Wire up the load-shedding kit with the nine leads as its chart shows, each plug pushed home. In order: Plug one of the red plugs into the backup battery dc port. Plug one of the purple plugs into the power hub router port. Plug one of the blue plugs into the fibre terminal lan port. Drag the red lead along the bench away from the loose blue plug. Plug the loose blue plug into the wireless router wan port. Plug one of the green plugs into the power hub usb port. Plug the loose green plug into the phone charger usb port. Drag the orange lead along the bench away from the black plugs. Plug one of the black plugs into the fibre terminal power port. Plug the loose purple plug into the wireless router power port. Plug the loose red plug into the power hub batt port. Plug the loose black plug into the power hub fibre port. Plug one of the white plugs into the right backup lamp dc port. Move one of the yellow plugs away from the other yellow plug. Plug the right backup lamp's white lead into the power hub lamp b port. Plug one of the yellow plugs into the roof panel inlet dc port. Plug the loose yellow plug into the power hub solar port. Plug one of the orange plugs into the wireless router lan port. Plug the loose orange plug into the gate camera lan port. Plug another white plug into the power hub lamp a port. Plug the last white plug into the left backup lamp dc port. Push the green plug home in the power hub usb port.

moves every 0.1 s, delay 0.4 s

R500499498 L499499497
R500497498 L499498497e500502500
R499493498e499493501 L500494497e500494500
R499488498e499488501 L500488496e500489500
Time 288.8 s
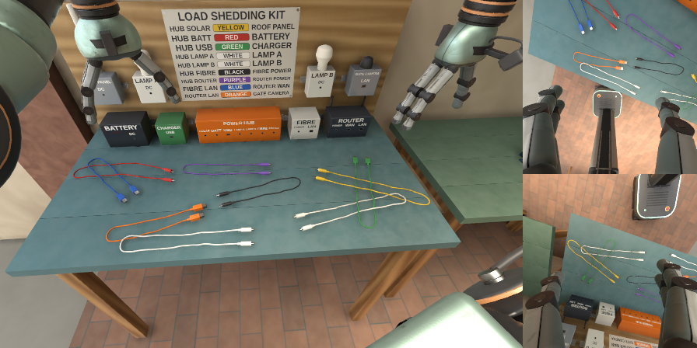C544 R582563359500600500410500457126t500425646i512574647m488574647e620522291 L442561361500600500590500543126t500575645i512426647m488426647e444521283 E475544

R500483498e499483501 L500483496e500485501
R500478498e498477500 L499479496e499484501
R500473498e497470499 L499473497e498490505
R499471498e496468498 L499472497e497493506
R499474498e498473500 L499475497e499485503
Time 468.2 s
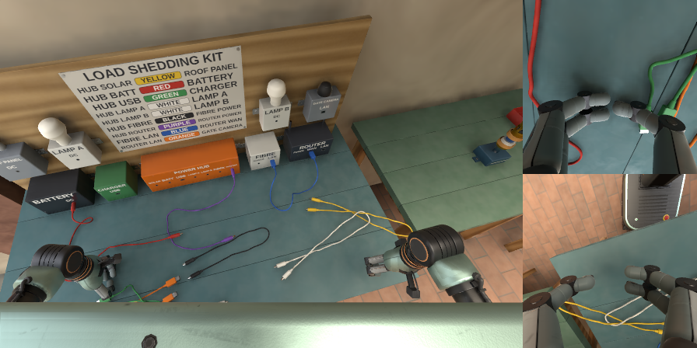C558 R586684288500600500400500500037t500473630i512526631m488526631e602612211 L390704286500600500541500409000t500511629i512493630m488494630e390607217 E500558

Lt500488491i500511493m500511493
L500500499t500483486i500515489m500515489
L500493499i500513491m500513491
L501485500t500490493i500509495m500509495
L503479502500502500500t500492495i500507496m500507496
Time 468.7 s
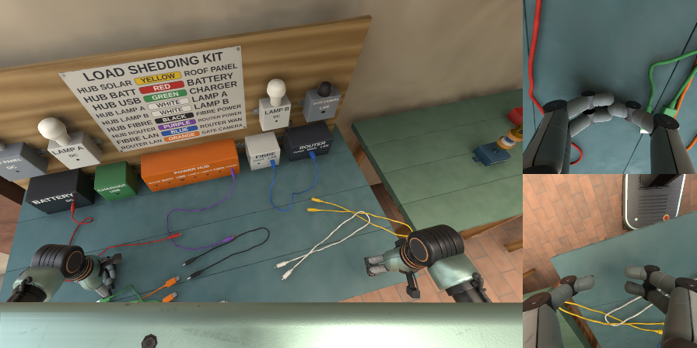C558 R586684288500600500400500500037t500473630i512526631m488526631e602612211 L390704286500600500541500409000t500505627i512498629m488498629e390607217 E500558

L506477506500505500500t500493495
L514476514500511500500t500494496i500505497m500505497
L522477522500517499500t500494496
L528482529500524499500t500494497i500504498
L531487532500528500500t500497498i500502498m500502498
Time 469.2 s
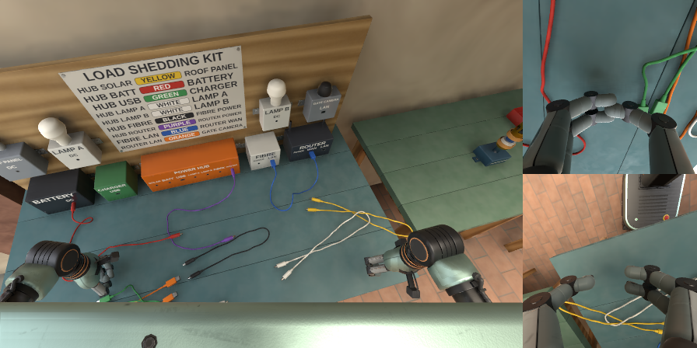C558 R586684288500600500400500500037t500473630i512526631m488526631e602612211 L391697287499600500539500408000t500502626i512500628m488500628e386602217 E500558

L534492535500532500500t500500499i500500499m500500499
L535497535500534500500t500502500i500499500m500499500
L534500534499535500500t500503501i500498501m500498501
L534500534500535500500i500498501m500498501
L535500536500536500500
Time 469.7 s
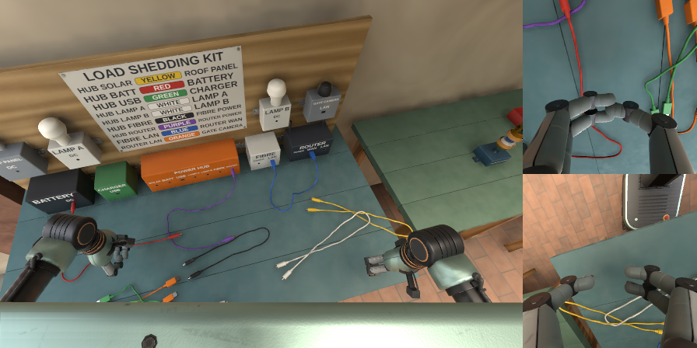C558 R586684288500600500400500500037t500473630i512526631m488526631e602612211 L406689302500600500495500400000t500504627i512498629m488498629e397614225 E500558

L534500535500535500500
L533500534500534500500
L533501534500535500500
L532502536500534500500
L528503537500531500500
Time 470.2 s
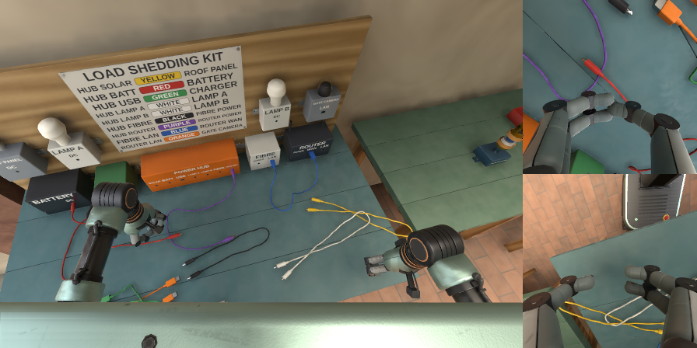C558 R586684288500600500400500500037t500473630i512526631m488526631e602612211 L424689320501600499437500422000t500506628i512496630m488496630e422627241 E500558

L519506539500525500500i500501500m500501500
L510509538500517500500t500500501
L501510532501509500500
L496510524t500499500i500501500m500501500
L495506513
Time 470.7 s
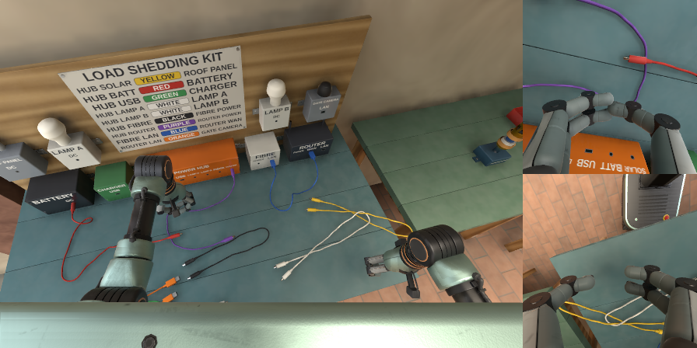C558 R586684288500600500400500500037t500473630i512526631m488526631e601612211 L439691340500600498405499468000t500506628i512496630m488496630e438626261 E500558

Lt500499500
L500499499500500500500
hold
hold
hold
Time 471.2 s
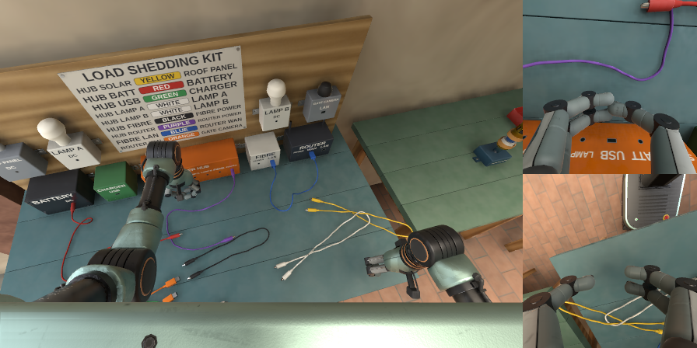C558 R586684287500600500400500500037t500473630i512526631m488526631e602612210 L439695351500600499403500476000t500506628i512497630m488497630e439622273 E500558

hold
hold
L499499499
hold
hold
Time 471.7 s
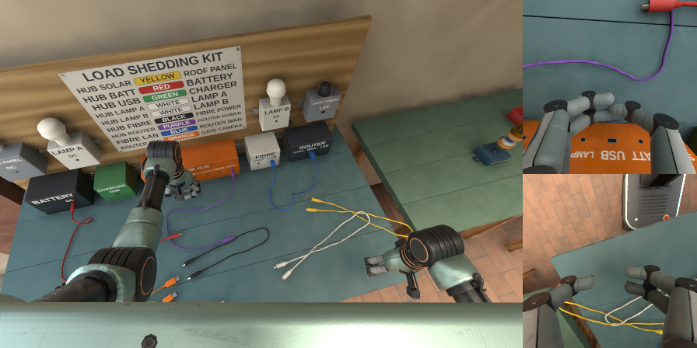C558 R586684288500600500400500500037t500473630i512526631m488526631e602612210 L439695351500600498403499476000t500506628i512497630m488497630e439622273 E500558

L499499499
hold
L499499498
L502496489t500504500i500496500m500496500
L505492478501500500500t500513502i500486501m500486501
L508489468t500520502i500483500m500483500
L509487464501500500500t500517500i500482500m500482500
L508489467
L506491473
L503495484t500501500
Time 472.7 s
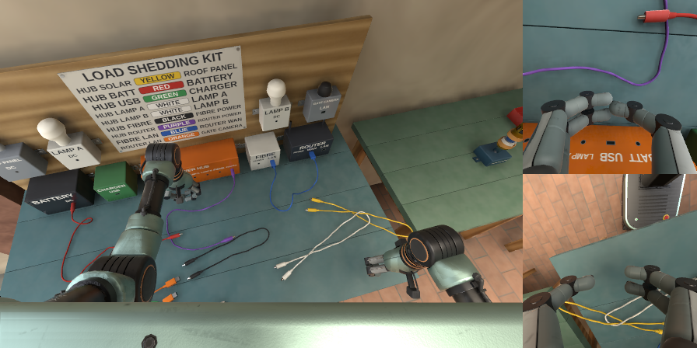C558 R586684287500600500400500500037t500473630i512526631m488526631e602612210 L440693345500600499403500476008t500514630i512489631m488489631e440626264 E500558

L501498494
L500499499500500500500
hold
hold
L499500498
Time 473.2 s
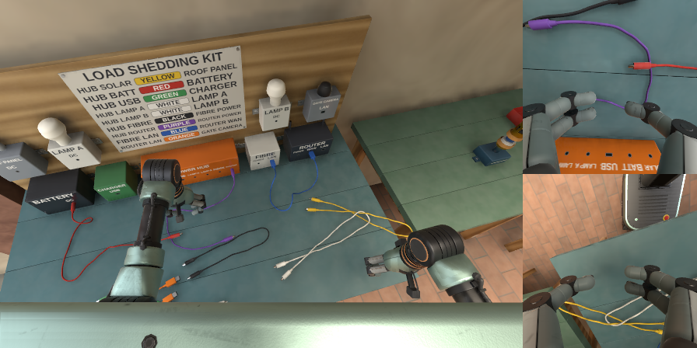C558 R586684288500600500400500500037t500473630i512526631m488526631e601612211 L443689332500600500403500476036t500527629i512475630m488475630e442628253 E500558

hold
hold
L494498490500502500500
L487497479500503500500
L480496467500505500500
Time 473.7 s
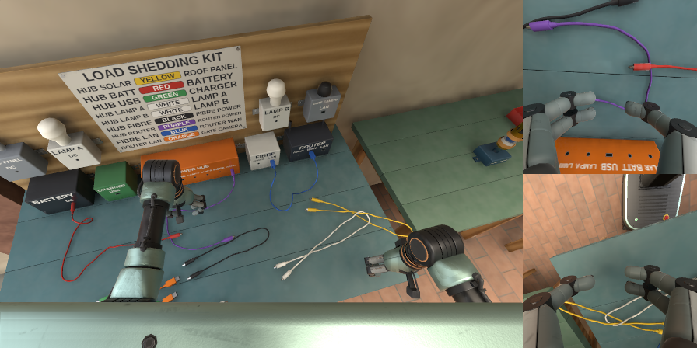C558 R586684288500600500400500500037t500473630i512526631m488526631e601612211 L443689332500600500403500476036t500527629i512474630m488474630e442628253 E500558

L476495460500506500500
L474495456500507500500
L474495457500507500500
L474496457500507499500
L474496456500507499500
